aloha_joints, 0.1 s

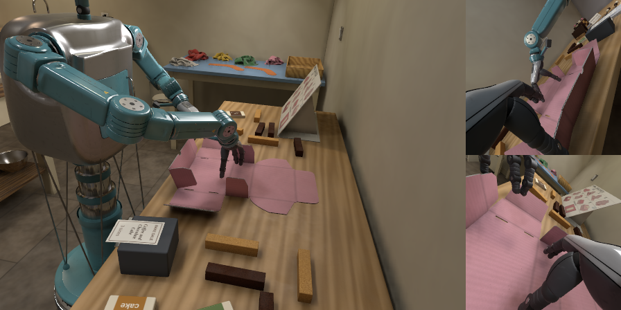R joints 76 13 -89 65 89 -46 -29, 535 24 33, -1 -3 -100, 26 96 -3, 96, tips 15 -12 123, 21 106 124, 4 106 126. L joints 3 52 -36 142 6 -50 38, 368 142 81, 31 -18 -93, -81 47 -36, 96, tips 16 12 123, 21 -106 124, 4 -107 125. Torso joints 322. Base. Camera 728 -913 576, -17 87 -46, 97 22 5
[0.052, 0.910, -0.627, 2.477, 0.099, -0.868, 0.662, 1.00, 0.016, 0.012, 0.123, 0.021, -0.106, 0.124, 0.004, -0.107, 0.125, 1.322, 0.220, -1.551, 1.134, 1.561, -0.807, -0.507, 1.00, 0.015, -0.012, 0.123, 0.021, 0.106, 0.124, 0.004, 0.106, 0.126, 0.322, 0.000, 0.000, 0.000]

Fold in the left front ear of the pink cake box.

[0.050, 0.892, -0.637, 2.420, 0.087, -0.821, 0.651, 1.00, 0.016, 0.012, 0.123, 0.021, -0.106, 0.125, 0.004, -0.107, 0.125, 1.299, 0.208, -1.549, 1.106, 1.559, -0.794, -0.531, 1.00, 0.015, -0.012, 0.124, 0.021, 0.105, 0.124, 0.004, 0.106, 0.125, 0.322, 0.000, 0.000, 0.000]
